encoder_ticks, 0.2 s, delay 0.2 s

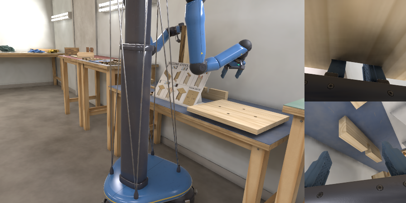R joints 35 2 116 33 -111 -69, 442 -330 908, 33 38 -86, -75 66 0, 94. L joints 5 31 92 102 -85 -60, 595 43 1235, 4 -97 22, 100 6 4, 31. Torso joints 678. Base. Camera -1008 -762 1089, 78 57 -26, 60 -80 4
2447,2075,3373,2424,780,1258,94,2106,2397,3094,3209,1077,1362,31,678,0,0,2048

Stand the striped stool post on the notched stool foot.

2450,2071,3378,2426,779,1256,94,1988,2434,3037,3209,1032,1330,45,678,0,0,2048
